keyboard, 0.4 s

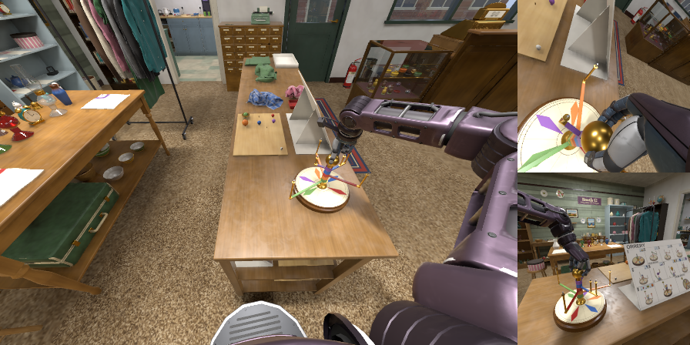R 261 409 448, -13 97 -22, 51 26 82, 38, tips 13 14 104, 20 65 105, 6 64 105, -9 34 49, -18 33 44. Base. Head -10 47. Camera 588, 0 73 68, 100 0 0

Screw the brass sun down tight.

> r1 e9 z3 thumb 0 -15 2 index 1 9 1 middle 0 10 2 ring 0 0 -1
